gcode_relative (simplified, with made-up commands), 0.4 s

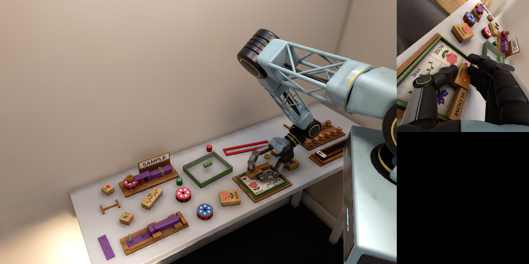R 407 -367 43, 56 64 -53, 81 -29 51, 20, tips 0 -23 176, 30 19 177, 0 20 178, -30 26 178. Base. Camera 302 582 915, 29 -76 -59, -94 -35 0

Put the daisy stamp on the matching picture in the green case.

G91 G1 X0.0 Y0.0 Z0.0 A0.0 B0.0 C0.0 S31.6
M100 (thumb) 0.0 -6.9 0.2
M100 (index) 0.0 6.7 0.0
M100 (middle) 0.0 6.3 0.1
M100 (ring) 0.0 6.7 -0.1
